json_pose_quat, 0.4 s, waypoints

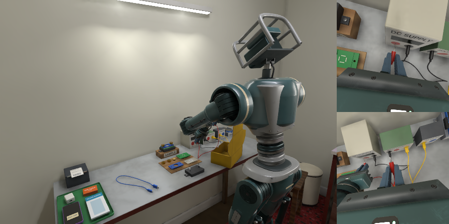R 527 -172 198, 44 -1 -90, 1 -100 1, 10. L 562 -25 76, 51 1 -86, 2 -100 0, 10. Base. Camera -485 830 629, 84 -49 -23, -51 -86 -4
{"right": {"position": [0.527, -0.172, 0.198], "rotation": [0.005, 0.974, 0.004, 0.225], "gripper": 0.010}, "left": {"position": [0.562, -0.025, 0.076], "rotation": [0.004, -0.964, -0.012, -0.266], "gripper": 0.010}, "base": [0.000, 0.000, 0.000]}

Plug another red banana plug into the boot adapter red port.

{"right": {"position": [0.526, -0.172, 0.198], "gripper": 0.001}, "left": {"position": [0.564, -0.026, 0.052], "gripper": 0.000}}
